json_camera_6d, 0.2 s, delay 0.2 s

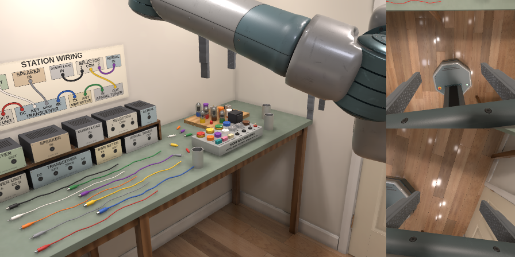R 532 -72 1546, 3 93 38, 61 -32 73, 128. L 78 -178 1067, 3 93 37, 62 -31 72, 128. Base. Camera 1577, -3 -93 -37
{"right": {"position": [0.532, -0.072, 1.546], "rotation": [-0.792, -0.205, 0.575, 0.610, -0.318, 0.726], "gripper": 0.128}, "left": {"position": [0.078, -0.178, 1.067], "rotation": [-0.787, -0.205, 0.582, 0.616, -0.313, 0.723], "gripper": 0.128}, "base": [0.000, 0.000, 0.000]}

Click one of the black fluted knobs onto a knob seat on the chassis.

{"right": {"position": [0.532, -0.072, 1.547], "rotation": [-0.792, -0.205, 0.575, 0.609, -0.317, 0.727], "gripper": 0.128}, "left": {"position": [0.078, -0.178, 1.068], "rotation": [-0.787, -0.206, 0.582, 0.617, -0.313, 0.722], "gripper": 0.128}, "base": [0.085, -0.079, 0.024]}
